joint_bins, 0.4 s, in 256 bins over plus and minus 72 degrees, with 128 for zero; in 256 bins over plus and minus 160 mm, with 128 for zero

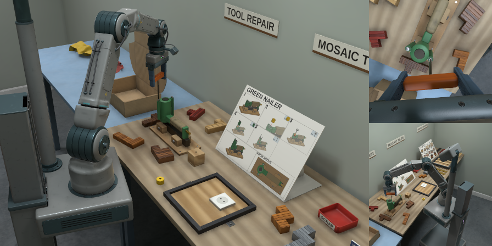R joints -52 28 -1 84 0 69 96, 401 428 261, 0 -1 -100, -71 -71 1, 83. Torso joints 560. Base. Camera -5 -1241 980, 26 84 -48, 95 -30 0

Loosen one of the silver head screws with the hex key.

140 128 145 129 120 127 51 169 128 128 128 128
